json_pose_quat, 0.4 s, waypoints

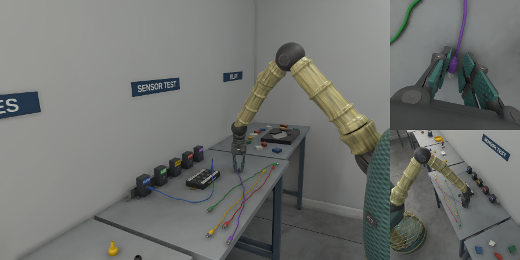R 567 -639 25, 1 -1 -100, 99 -12 1, 23. Base. Camera 666 799 590, 9 -97 -23, -100 -9 -4
{"arm": {"position": [0.567, -0.639, 0.025], "rotation": [0.008, 0.749, 0.663, 0.000], "gripper": 0.023}, "base": [0.000, 0.000, 0.000]}

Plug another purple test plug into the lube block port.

{"arm": {"position": [0.569, -0.633, 0.059]}}
